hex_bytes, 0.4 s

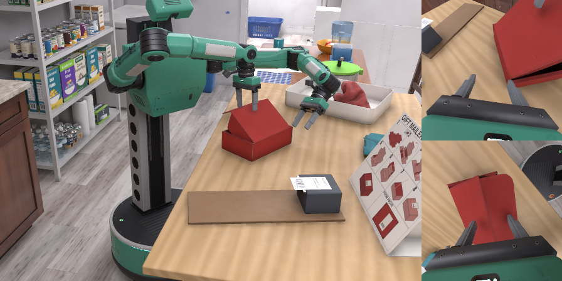R 152 675 1775, 7 99 -9, -66 11 74, 72. L 367 740 1739, -55 69 -47, -43 25 87, 73. Base. Camera 838, 1 42 91, 100 -1 0

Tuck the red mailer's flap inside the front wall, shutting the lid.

8008008008008008005958E8681B575968316AA3F0800800800
